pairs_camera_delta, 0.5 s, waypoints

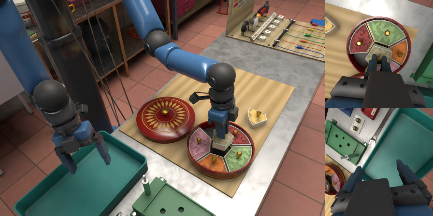R -205 157 682, 28 84 46, -96 27 9, 94. L 199 80 799, 17 75 64, -56 61 -56, 15. Camera 747, -8 -71 -70

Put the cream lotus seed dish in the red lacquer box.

R: position x=+0 y=+0 z=+0 | L: position x=+1 y=+22 z=+24 rotation rx=+0.0 ry=+0.0 rz=-0.1 grip=-15
